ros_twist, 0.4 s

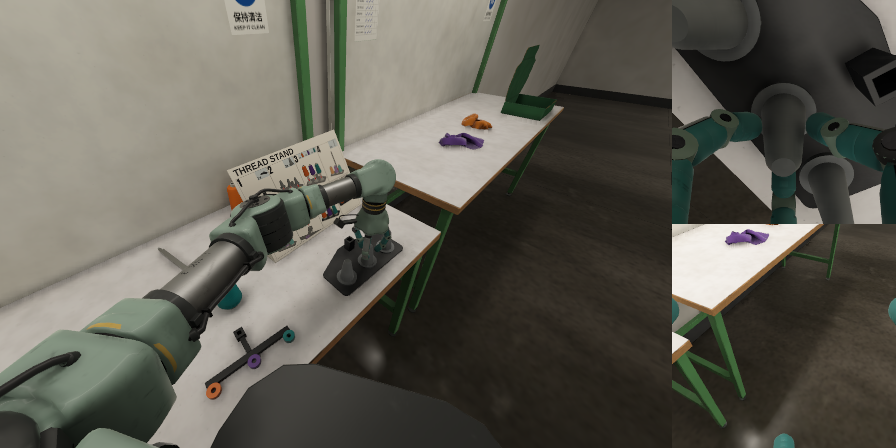R 461 -472 356, 94 -3 -34, -20 -86 -47, 142, tips 0 -82 147, 71 41 147, -71 41 147. L 618 58 63, 0 0 -100, 55 84 0, 35, tips 0 26 147, 22 -13 146, -22 -13 147. Base. Head 15 40. Camera 107 19 589, 73 20 -65, 26 -97 0

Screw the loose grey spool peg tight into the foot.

right_twist: {linear: {x: 0.000, y: 0.000, z: 0.000}, angular: {x: 0.00, y: 0.00, z: 0.00}}
right_gripper: {position: 0.142}
right_thumb: {thumb_x: 0.000, thumb_y: 0.000, thumb_z: 0.000}
right_index: {index_x: 0.000, index_y: 0.000, index_z: 0.000}
right_middle: {middle_x: 0.000, middle_y: 0.000, middle_z: 0.000}
left_twist: {linear: {x: -0.001, y: 0.002, z: 0.000}, angular: {x: 0.01, y: 0.00, z: 2.02}}
left_gripper: {position: 0.035}
left_thumb: {thumb_x: 0.000, thumb_y: 0.000, thumb_z: 0.000}
left_index: {index_x: 0.000, index_y: 0.000, index_z: 0.000}
left_middle: {middle_x: 0.000, middle_y: 0.000, middle_z: 0.000}
cmd_vel: {linear: {x: 0.000, y: 0.000}, angular: {z: 0.000}}
head: {pan: 0.00, tilt: 0.00}
